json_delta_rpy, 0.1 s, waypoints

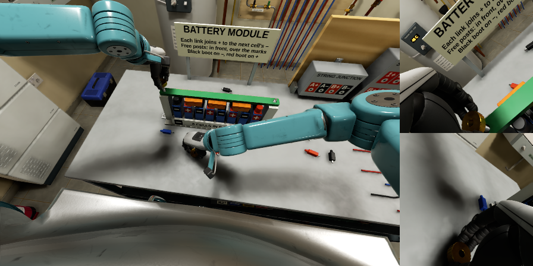R 344 57 17, 0 0 -100, 50 86 0, 25, tips 15 27 124, 24 68 125, 6 67 125. L 500 186 195, -1 0 -100, -100 1 1, 24, tips 15 -25 124, 24 -63 125, 6 -64 126. Base. Camera 118 9 539, 51 7 -86, 14 -99 0

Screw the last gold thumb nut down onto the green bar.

{"right": {"position": {"x": 0.0, "y": 0.0, "z": 7.5}, "rotation": {"roll": -0.1, "pitch": 0.5, "yaw": 0.0}, "grip": 0.11, "thumb": {"thumb_x": 0.4, "thumb_y": 9.4, "thumb_z": -2.0}, "index": {"index_x": -0.9, "index_y": -4.5, "index_z": -0.9}, "middle": {"middle_x": 0.0, "middle_y": -2.4, "middle_z": 0.0}}, "left": {"position": {"x": 1.5, "y": -0.1, "z": -6.0}, "rotation": {"roll": 0.2, "pitch": -0.6, "yaw": 0.1}, "grip": 0.10, "thumb": {"thumb_x": 1.3, "thumb_y": -17.5, "thumb_z": -4.3}, "index": {"index_x": -1.7, "index_y": 8.4, "index_z": -2.8}, "middle": {"middle_x": -0.3, "middle_y": 8.3, "middle_z": -3.3}}, "base": {"forward": 0.5, "left": 0.6, "turn_left": 0.0}}
